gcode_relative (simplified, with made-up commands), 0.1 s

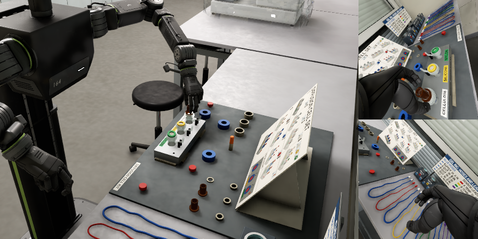R 362 -370 1026, 0 0 -100, 97 26 0, 42, tips 13 12 105, 20 66 105, 5 67 105, -8 33 55, -18 33 50. L 430 282 916, 0 1 -100, -70 71 1, 46, tips 13 -10 104, 20 -68 106, 5 -69 106, -9 -34 55, -18 -33 49. Base. Camera 858 -802 1602, -33 77 -54, 91 41 3

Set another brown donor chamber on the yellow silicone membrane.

T1 G91 G1 X0.0 Y0.0 Z0.0 A0.0 B0.0 C0.0 S42.2
T2 G91 G1 X1.4 Y-2.8 Z12.0 A0.0 B0.0 C0.0 S46.2
